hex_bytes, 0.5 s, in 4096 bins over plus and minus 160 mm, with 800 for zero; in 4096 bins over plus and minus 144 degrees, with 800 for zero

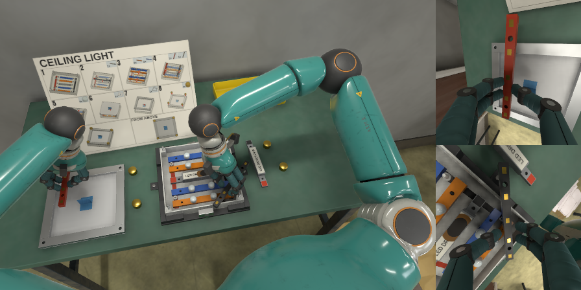R 33 677 356, 23 96 -14, 79 -27 -55, 22, tips 0 -20 145, 12 19 147, -12 19 146. L -388 657 351, -37 93 -7, 91 38 18, 8, tips 0 12 144, 12 -13 146, -12 -14 146. Base. Camera 738, 1 81 59, 100 -1 0

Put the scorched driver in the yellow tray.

7FB5B05E38807DC97CCAA8007E280180081D801800820800800800800800800800FFF800800800800800800800800800800800800
